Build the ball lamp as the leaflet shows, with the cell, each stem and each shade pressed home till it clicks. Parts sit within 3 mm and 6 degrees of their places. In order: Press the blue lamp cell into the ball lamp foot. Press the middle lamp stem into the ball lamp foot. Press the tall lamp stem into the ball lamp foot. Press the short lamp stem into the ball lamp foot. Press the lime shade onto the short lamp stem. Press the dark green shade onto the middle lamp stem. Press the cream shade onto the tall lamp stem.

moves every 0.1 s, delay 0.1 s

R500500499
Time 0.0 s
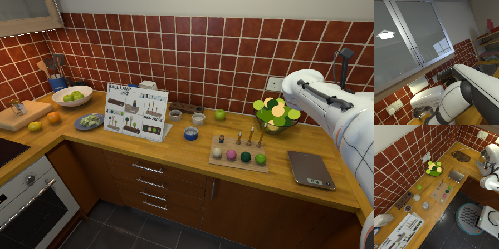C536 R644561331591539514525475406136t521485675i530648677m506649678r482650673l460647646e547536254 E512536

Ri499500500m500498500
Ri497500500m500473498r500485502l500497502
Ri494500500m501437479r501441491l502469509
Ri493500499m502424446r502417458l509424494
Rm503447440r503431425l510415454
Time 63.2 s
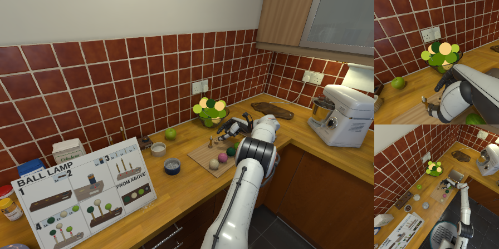C533 R552655465427568503505501600024t522535676i522598678m508562605r486557594l470555584e550588344 E458532

hold
R489508499
R479517499
R477518499
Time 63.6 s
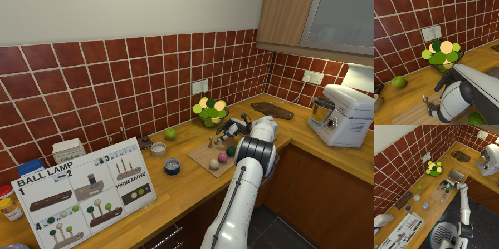C533 R549658465427568503505501600024t522535676i522598678m508562605r486557594l470555584e549587344 E458532

R482513499501500500500
R486511499
R490509499
R494504499
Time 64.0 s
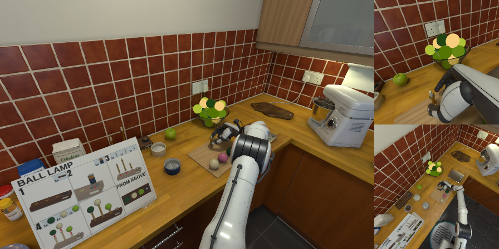C533 R542664465427568504505500600024t522535676i522598678m508562605r486557594l470555584e546586345 E458532

hold
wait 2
Rt500502500i500497500
Rt500504500i500495500
Ri500495500
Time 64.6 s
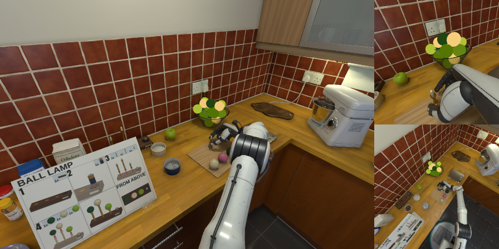C533 R541665465427568504505500600022t522536676i522597678m508562605r486557594l470555584e546586345 E458532

Rt500503501i500495500
Rt500503501i500495500
Rt499504500i500494500
Rt499506500i500494500
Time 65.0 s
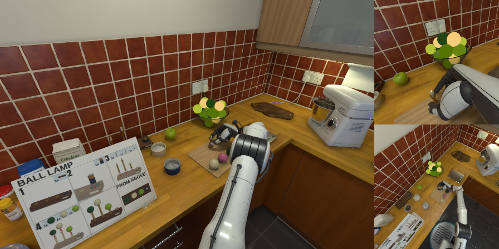C533 R541665465427568504505500600015t522540677i522591678m508562605r486557594l470555584e546586345 E458532

Rt500506500i501494500
Rt500505500i501494500
Rt500506500i501494500
Rt500506500i500494500
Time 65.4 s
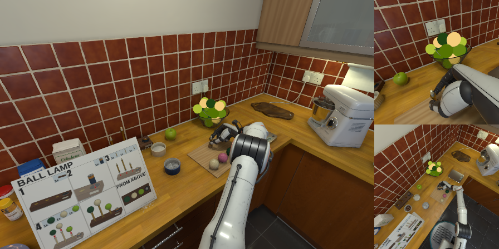C533 R541665465427568504505500600004t521547677i523583679m508562605r486557594l470555584e546586345 E458532

Rt500506500i500494500
Rt500502499i500498499
Rt501508497i501492497m500500498r500500498l501500499
Rt501515494i502485494m501500495r500500496l501501496
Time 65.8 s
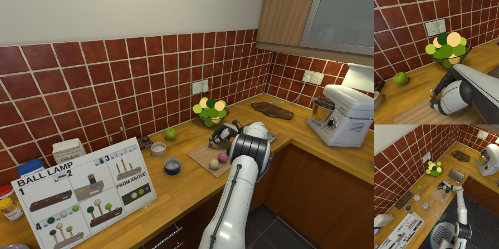C533 R541665465427568504505500600000t521550677i523580679m508562605r486557594l470555584e546586345 E458532

Rt502520494i503481493r500500496
R499498499m500500495r500500496l501501496
R499491499t502518494m500500496r500500496l501501497
R498484499m500500496r500500496l501501497
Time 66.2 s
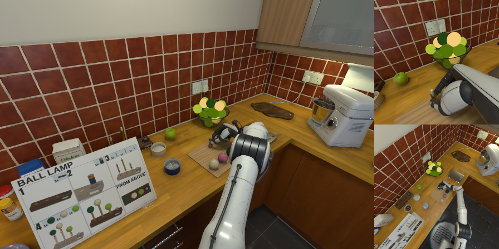C533 R541665465427568504505500600000t521552677i523579678m509562599r486557589l470557580e546586345 E458532

R494478499m500500496r499501496l500501497
R487477500m500500496r499501496l500501497
R472481502m500500496r500501496l500501497
R459487503m500500496r500501496l500501497
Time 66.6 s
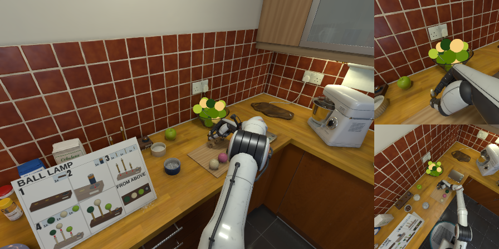C533 R537656466427568504505500600000t521552676i523579678m509562594r486558584l470558575e543581343 E458532

R452493503500501500500m500501496l500501497
R451494503r499502498
R449494503500501500500
R450494503
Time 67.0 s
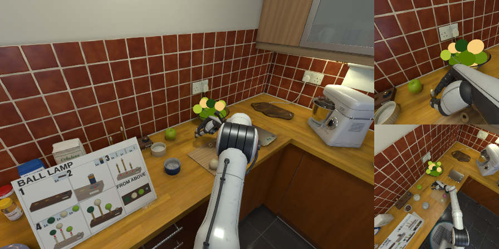C533 R516653468427568505506500600000t521552676i523579678m509564590r486559580l469559572e534574342 E458532

R451493503500501500500r500502499
R451492502500502499500
R449491502
R450492502500501500500
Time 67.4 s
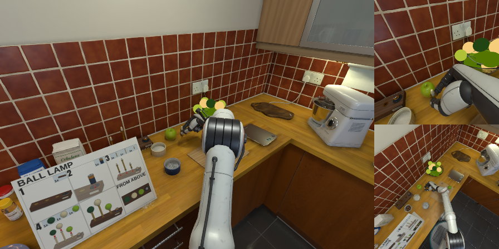C533 R494651470427568506508500600000t521552676i523579678m509564590r486561579l469559572e524569340 E458532

R450492503500502500500
R451492503
R450492503501501500500
R450492505501502500500
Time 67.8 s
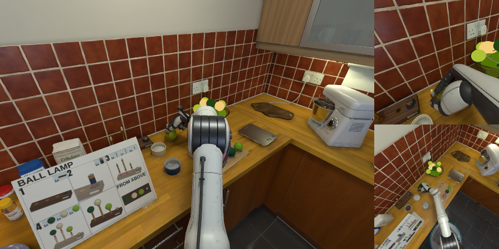C533 R472648472427568507510501600000t521552676i523579678m509564590r486561579l469559572e514566340 E458532

R450493506
R451494505501502500500
R451497504
R452500502
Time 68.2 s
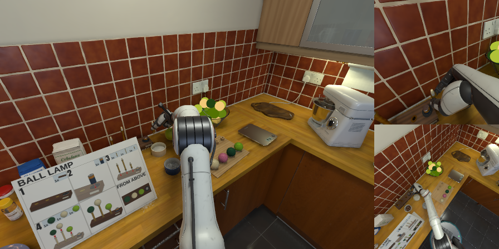C533 R450646475428568509512500599000t521552676i523579678m509564590r486561579l469559572e505567340 E458532

R456504496500501500500
R466507490
R482504491501501500500
R495501496
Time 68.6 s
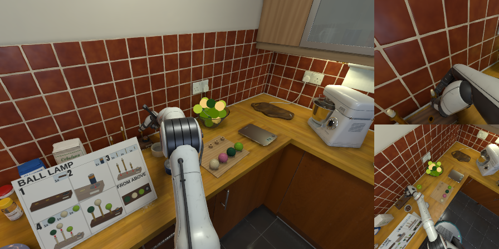C533 R433648474428569509513501599000t521552676i523579678m509564590r486561579l469559572e497569341 E458532

hold
hold
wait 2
R502498499
hold
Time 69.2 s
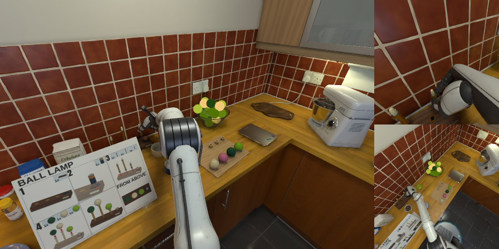C533 R432649473428569510513500599000t521552676i523579678m509564590r486561579l469559572e496568340 E458532

R501498499
hold
hold
R493500491
R486503483501500501500
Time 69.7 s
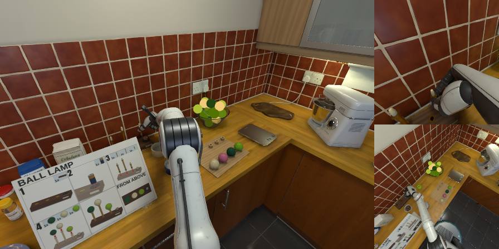C533 R433648474428569510513500599000t521552676i523579678m509564590r486561579l469559572e496568340 E458532

R485507482
R490511487
R494513493
R498513496
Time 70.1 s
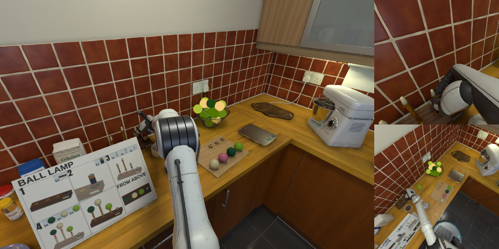C533 R427651468427568510514499599000t521552676i523579678m509564590r486561579l469559572e494566338 E458532

R499511497
R500508498
R500507498
R500507499
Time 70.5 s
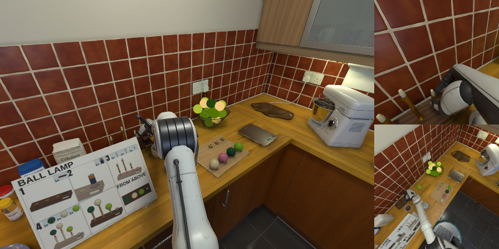C533 R426657467427568510513499599000t521552676i523579678m509564590r486561579l469559572e494568339 E458532

R500505499
R500503499
R500501499
hold
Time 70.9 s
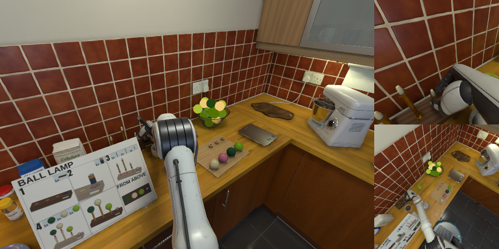C533 R426660467427568510513500599000t521552676i523579678m509564590r486561579l469559572e493569340 E458532

hold
R501504499t504521493i504478491
R501508499t504527490i505472488
R500511499t504528489i505471487
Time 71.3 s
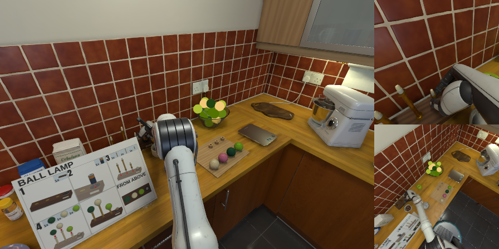C533 R426661467427568510513499599000t521552676i523579678m509564590r486561579l469559572e493569340 E458532

R500510499i505471487
R501511498t504529489
R500514498500501500500
R500514498m500501499
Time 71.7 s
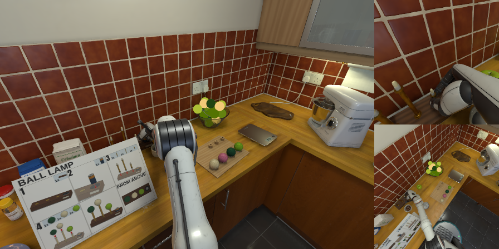C532 R426664467427567510513499599000t523552676i523578678m509564590r486561579l469559572e493571342 E458532

R499513499
hold
R499513499
R499512499
R499508499
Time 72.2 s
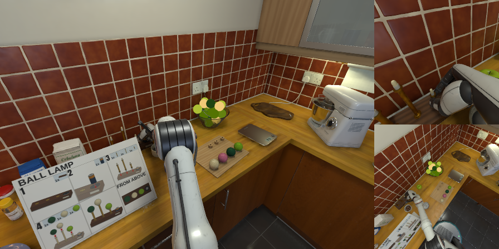C532 R426664468426567511514499599000t523552676i524578678m509565589r486561579l469559572e493571342 E458532

R499503499
R499498499
R499495499
R499494499
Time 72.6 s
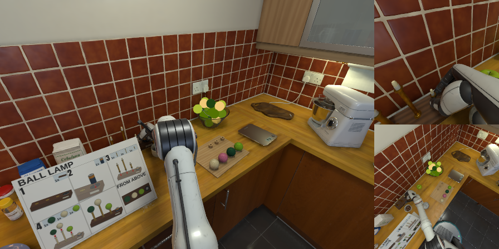C533 R426663467427567511514499599000t522552676i523578678m509565589r486561579l469559572e493570341 E458532

R500495499
hold
hold
Rt502515495i502485495
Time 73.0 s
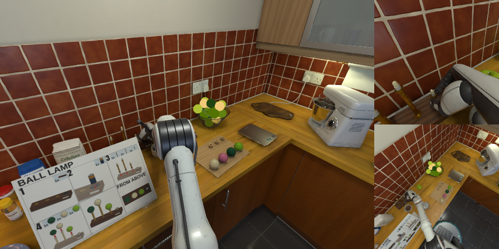C533 R426663466427568511514500599000t521552676i523578678m509565589r486561579l469559572e493570340 E458532

R500497500t501500500i501500500
Rt500499500i500501500
R500499499t501499500i500501500
Rt501499500i499502500
R501501498t501499500i500503500
